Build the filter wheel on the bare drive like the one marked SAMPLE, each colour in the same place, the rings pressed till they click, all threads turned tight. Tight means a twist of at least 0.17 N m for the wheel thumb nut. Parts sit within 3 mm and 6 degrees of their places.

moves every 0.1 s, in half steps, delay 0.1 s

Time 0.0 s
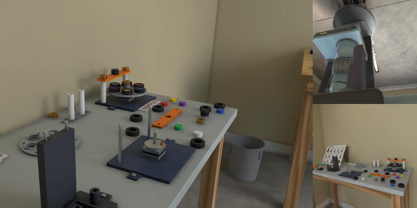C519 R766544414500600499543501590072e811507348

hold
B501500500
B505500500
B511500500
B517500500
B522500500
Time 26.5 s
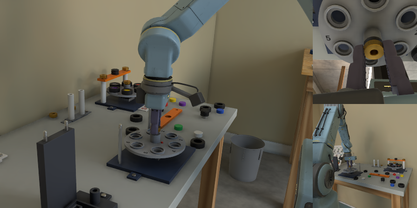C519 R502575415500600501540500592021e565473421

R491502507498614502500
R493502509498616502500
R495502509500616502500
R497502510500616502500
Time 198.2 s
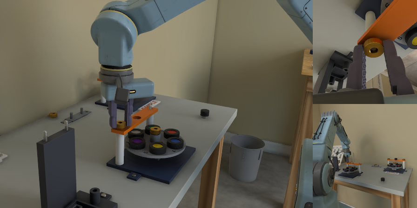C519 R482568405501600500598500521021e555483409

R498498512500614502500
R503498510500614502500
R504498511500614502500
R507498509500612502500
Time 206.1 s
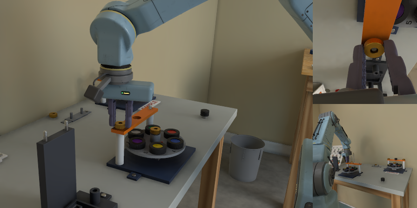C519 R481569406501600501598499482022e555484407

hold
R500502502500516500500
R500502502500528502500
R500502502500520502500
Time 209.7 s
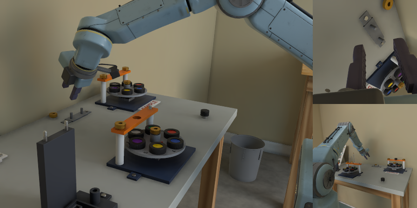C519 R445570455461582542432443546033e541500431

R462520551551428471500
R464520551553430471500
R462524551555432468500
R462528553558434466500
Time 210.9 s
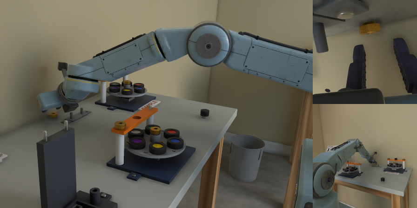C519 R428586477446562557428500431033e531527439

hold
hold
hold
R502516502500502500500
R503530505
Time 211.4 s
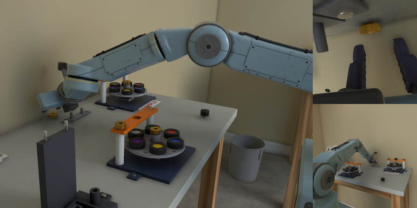C519 R428586477446562557428500431033e531527439

R503528505
R502512502500500500484
R500504498
R498502498
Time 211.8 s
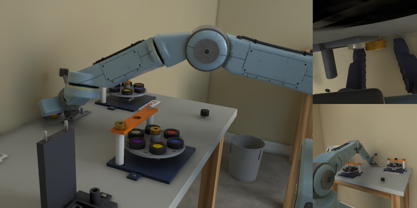C519 R428591478447562557427500432029e531530439

hold
hold
hold
R500500500500500500490
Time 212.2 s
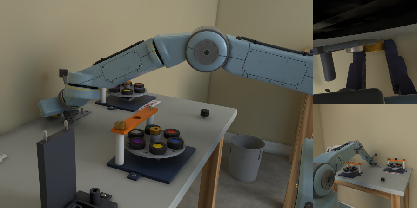C519 R428591478447562557427500432023e531530439

hold
hold
R500482500
R502462498
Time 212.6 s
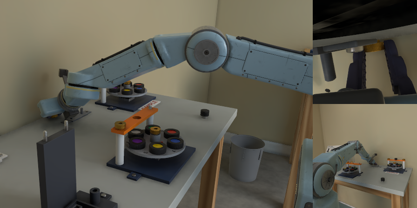C519 R428589478447562557427500432022e531529439

R515440492500504500500
R535430483500506500500
R559430468500510500500
R579438459500514500500
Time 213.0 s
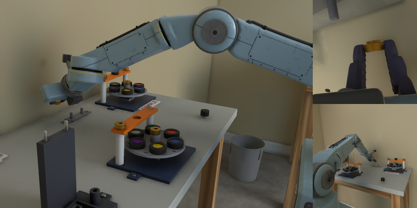C519 R436576474449562559424500435022e536512434

R590452453500516500500e548398450
R598462452500518500500
R601470448500518500500
R603474446500518498500
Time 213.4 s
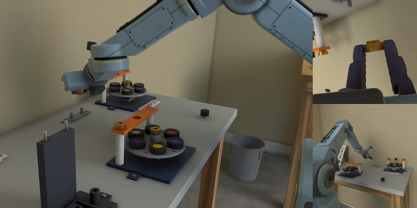C519 R460566462457562566416500445022e547491422

R603480446498518498500
R605484447498520500500
R605488445500520500500
R603492446500518498500
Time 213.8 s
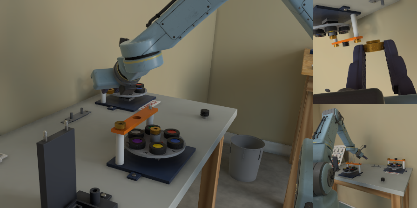C519 R480563452465562570410499456022e559478412

R598496450500518498500
R590500454500516500500
R570506462500512500500
R546510474500510500500
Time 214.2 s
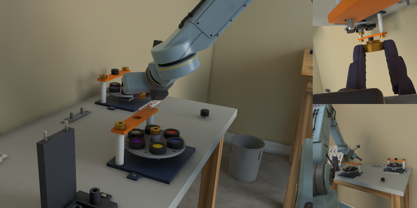C519 R501563442474562574406499467022e569471406

R524510487
hold
hold
hold
hold
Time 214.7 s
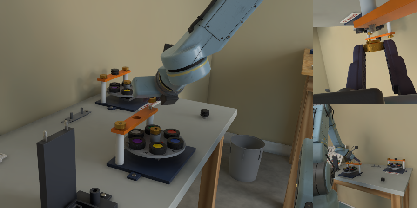C519 R503564441475562574405500468022e570471405

R500504500
R500506500
R500510500
R500512500
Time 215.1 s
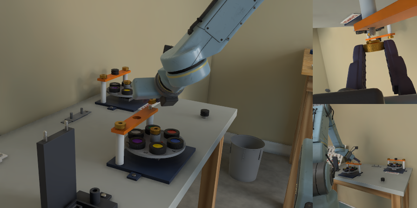C519 R503565441475562574405500468022e569472405

R498508500
hold
R500502500
hold
R500502500500504498500
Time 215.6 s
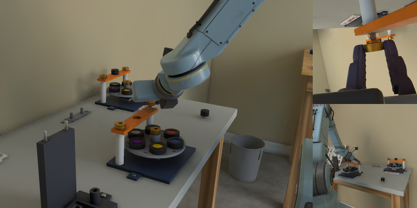C519 R503566441475562574405499468022e568472405

R500502498500530498500
R501502496500558500500
R501502494500570500500
R503500492500572500500
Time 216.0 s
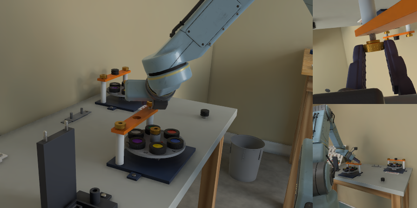C519 R503566440503562578400500504022e561479403

R501500492500572500500
R499502494500572500500
R499502494500570500500
R499500494500566500500
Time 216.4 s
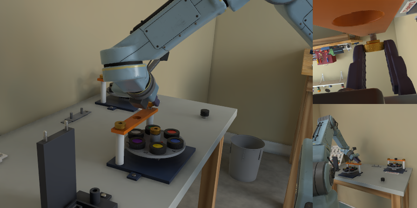C519 R502566438548562562421500561022e550492403

R501500496500542500500
hold
hold
R503498496500500500511
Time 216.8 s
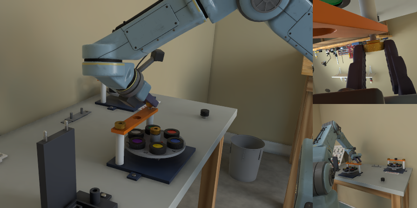C519 R502566438555562556429500570022e546496405

R505498497498500502500
R505500497483500518500
R504502499467500534500
R502502500460500541500
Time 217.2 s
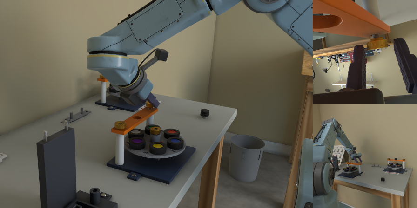C519 R503566438546575547429500570034e550489410

R498504498457500542500
R498504498457500542500
R498502500459500543500
R498502500459500545500
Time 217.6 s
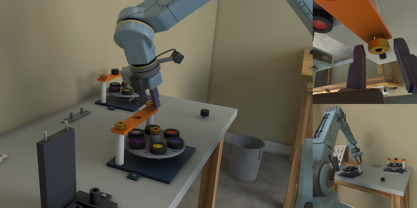C519 R503567437519596519429500570034e562475423

R500502500460492539500
R503500505472456522500
R504500511491420507500
R504502511500402500500
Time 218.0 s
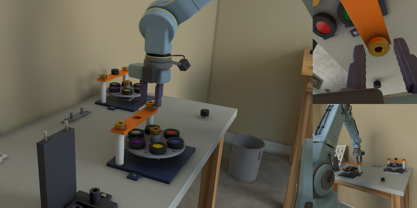C519 R503567438500600500407500536034e569469434

R504502513500398500500
R502500514500400500500
R498500514500400498500
R492500511500398498500
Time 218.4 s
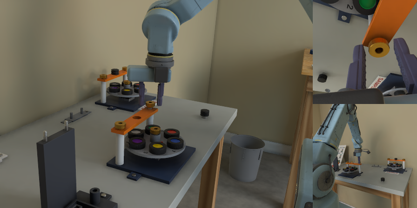C519 R504567441500600500405500469034e570470443

R491500509500406500484e496510526
R493500503500444500500
R496500499500480500500
hold
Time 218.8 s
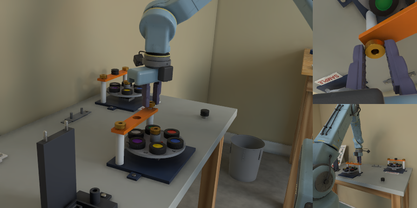C519 R502567441500600500428500431023e570471446

R500500500
R500500500500502500492
hold
R500500500500508500500
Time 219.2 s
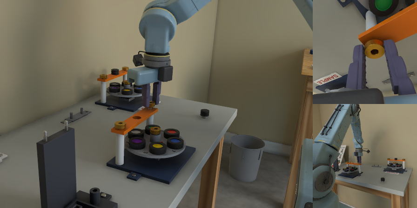C519 R502567441500600500428500431022e570471446

R500500498500546500500
R501500496500588500500
R499500494500608500500
R497500492500610502500
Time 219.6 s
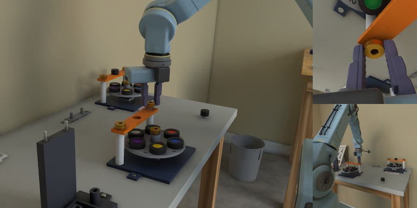C519 R502567440501600500401501489022e569471441

R497500492500612502500
R496500489500612502504
R493500491500610502500
R491500493500614502500
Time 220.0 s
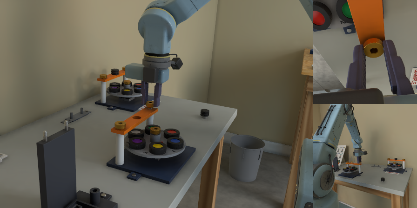C519 R502568438500600500426500568021e568470434

R489500494500614500500e489506454
R486500496500616500500e487508454
R486500498502616502500
R486500500502616502500
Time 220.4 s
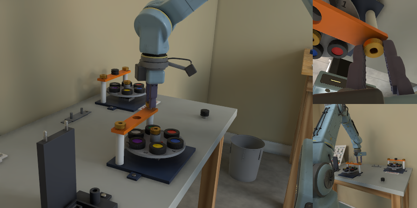C519 R500568437500600500506500600021e566471424

R487500504500614502500
R487500506500614502500
R489500508502616500500
R490500511502616500500
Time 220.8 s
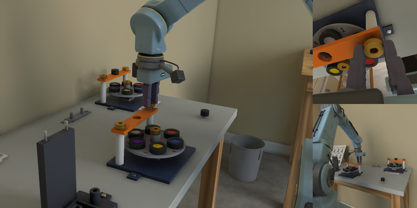C519 R498568438501600500580500560021e563474417

R494500511500614502500
R496500514502618502500
R498500514502618502500e487522454
R500500512500618502500e487524454
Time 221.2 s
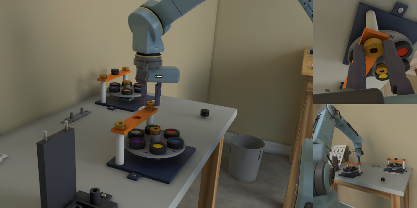C519 R497568440500600500597500475021e561478408

R504500513500616502500
R506498511502614502500
R509498509502616502500
R509498507502614502500
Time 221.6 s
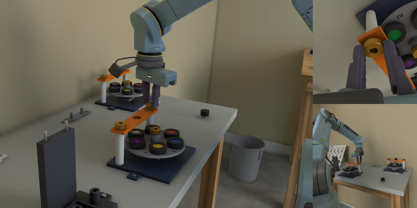C519 R498568442500600500542500409021e558483399

R508498503500580500500
R504498503500532500500
hold
hold
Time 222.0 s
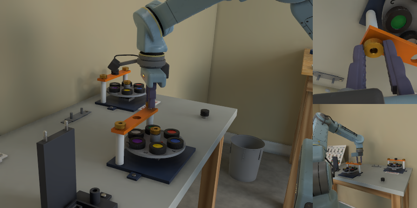C519 R499568442500600500519500402021e557486395

hold
R500498502502498500512
R499498504502490500500
R493500503500450500500
R486502500498408500500
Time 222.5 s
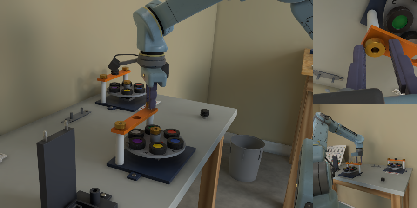C519 R499568443500600501527501404033e557485397

R487500494500392498500
R490500488500388498500
R492500487500386500500e509480536
R494500487500384500500
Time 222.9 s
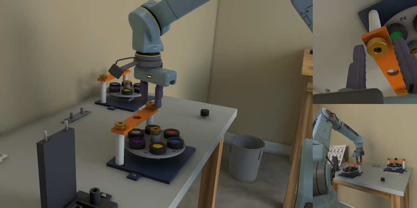C519 R496568441500600500589500455033e559480406

R498500484500386498500
R500500486500386498500
R504500488500386498500
R508500487500384498500
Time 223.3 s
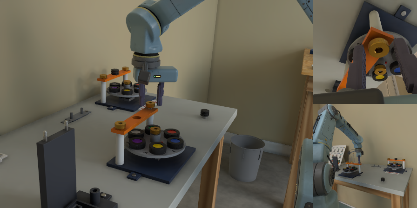C519 R496568438500600500591500541033e562476415

R512500490500388500500
R513500492500388500500
R515500494500384498500
R514500498500388498500e512488528
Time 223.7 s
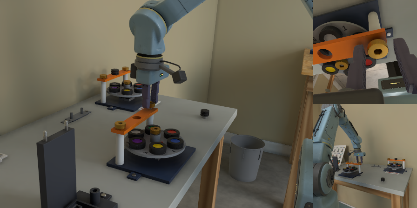C519 R498568436500600500526500596033e565472423

R514500502500388500500
R516500504500384500500
R513500508500388500500
R511500510500390500500
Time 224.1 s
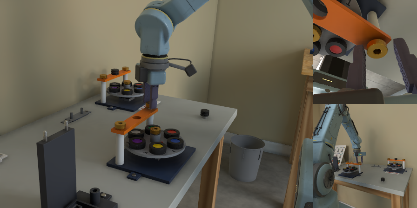C519 R502568437500600500435500576033e568470431

R508500511500390500500
R506500513500390498500
R504500515500392498500
R500500514500392500500
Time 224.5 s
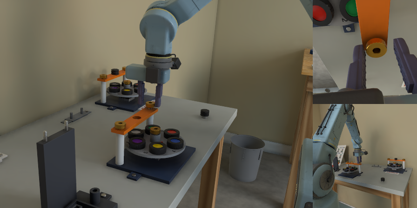C519 R503568439500600500401500512033e569470440

R496500514500392500500
R492500511500392500484e498510530
R491500505500422500500
R494500499500466500500
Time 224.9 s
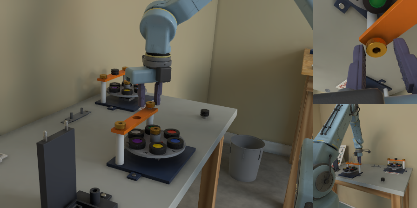C519 R502568442500600500422500437027e569471446

R499502496500520500500
R501502492500574500500
R501502490498602500492
R500502488500610502500
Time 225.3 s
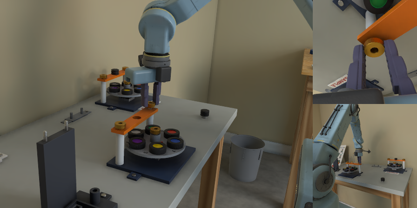C519 R502568441500600500408500461022e569471442

R498502488500614502500
R496502489500612502500
R492502489500612502500
R489502490500614502500
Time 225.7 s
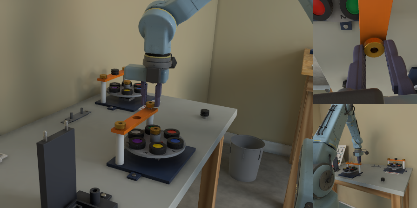C519 R502568438501600500415501552022e568470434

R487502492500614502500
R485500494500618502500
R484500498502618502500e487508454
R484500500502616502500e487510454
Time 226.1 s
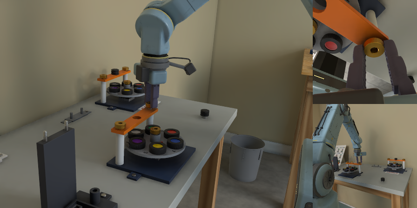C519 R501568437501600500475501597022e566471426

R486500502502614502500e488512460
R485500506502616502500e485514461
R487500508500616502500e485514461
R488500510502616502500
